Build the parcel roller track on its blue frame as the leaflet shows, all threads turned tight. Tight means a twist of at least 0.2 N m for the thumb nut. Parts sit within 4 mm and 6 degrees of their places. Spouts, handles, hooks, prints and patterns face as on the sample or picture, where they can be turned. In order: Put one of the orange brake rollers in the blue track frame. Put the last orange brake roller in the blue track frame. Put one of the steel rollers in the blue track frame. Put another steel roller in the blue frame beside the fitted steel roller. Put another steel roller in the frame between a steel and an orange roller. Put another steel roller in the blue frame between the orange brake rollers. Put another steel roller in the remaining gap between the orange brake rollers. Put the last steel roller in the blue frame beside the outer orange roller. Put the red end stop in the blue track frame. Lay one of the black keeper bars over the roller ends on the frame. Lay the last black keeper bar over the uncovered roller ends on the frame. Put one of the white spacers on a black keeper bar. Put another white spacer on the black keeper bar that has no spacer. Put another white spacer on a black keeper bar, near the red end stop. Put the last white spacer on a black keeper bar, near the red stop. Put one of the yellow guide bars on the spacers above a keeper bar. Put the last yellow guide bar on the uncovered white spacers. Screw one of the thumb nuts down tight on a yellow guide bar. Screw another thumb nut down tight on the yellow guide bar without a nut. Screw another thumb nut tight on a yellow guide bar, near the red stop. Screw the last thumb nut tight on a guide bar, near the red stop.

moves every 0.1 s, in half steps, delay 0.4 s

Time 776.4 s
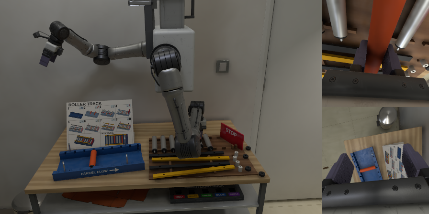C523 R352573583450587498496500600094e410576644 L545683576501600501600499507031e525652497

L397488470500496500500e442496467
L397488468
L397488468501496502500
L397490470
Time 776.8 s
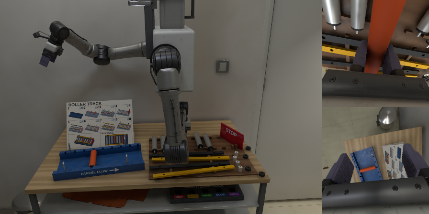C523 R352573583450587498496500600094e410576644 L522681569501600501600499509031e513653489

L397488470500498500500
L397488470500498500500
L397488470500496500500
L397490470
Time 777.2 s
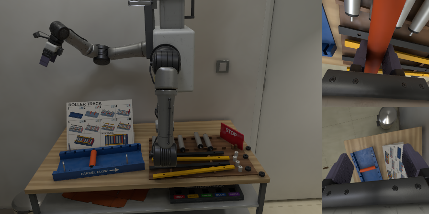C523 R352573583450587498496500600094e410576644 L500679562500600501599499512031e500651482

L397490470501496502500
L399490468
L408494471
L420498476500498500500
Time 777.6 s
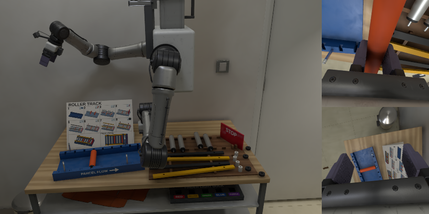C523 R352573583450587498496500600094e410576644 L480677556501600501599499513031e489648476

L436512481500496500500
L454522487
L472522492
L486516496
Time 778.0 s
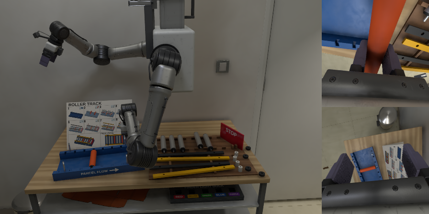C523 R352573583450587498496500600094e410576644 L456675549500600501599500516031e478643471

L494508500
hold
L500500500
hold
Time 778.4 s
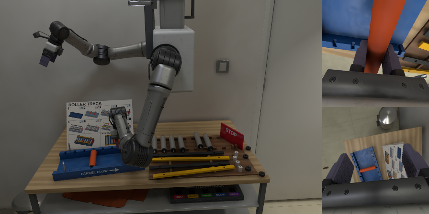C523 R352573583450587498496500600094e410576644 L445678546500600501598499517031e474641470

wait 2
L499514504
L498532507
L499546511
L499550511
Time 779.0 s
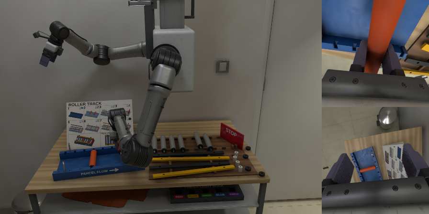C523 R352573583450587498496500600094e410576644 L444680546500600501599500517031e474641469

L498544509
L499534504
L500528500
L499528498
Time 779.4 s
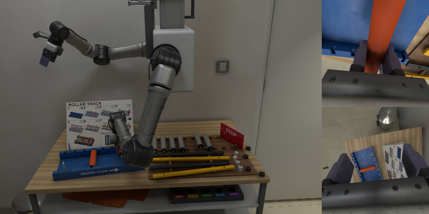C523 R352573583450587498496500600094e410576644 L444686547500600501598499517031e475642471

L500526500
L500522500
L500512500
L500504500
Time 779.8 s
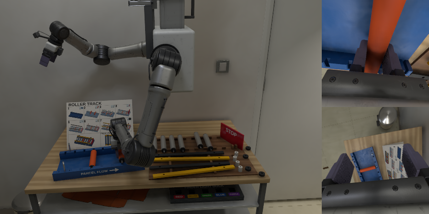C523 R352573583450587498496500600094e410576644 L444694548500600501598500517031e477643473

hold
hold
L500498500498500501510
hold
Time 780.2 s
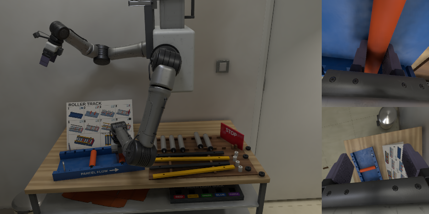C523 R352573583450587498496500600094e410576644 L444699548500600501598500517031e477644473

hold
hold
L500498500
L500484500
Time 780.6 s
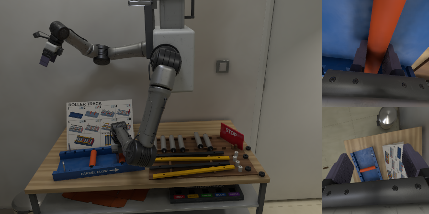C523 R352573583450587498496500600094e410576644 L444699548500600500599500517031e477644474

L500466500
L502448501
L508442506
L526456517500502500500
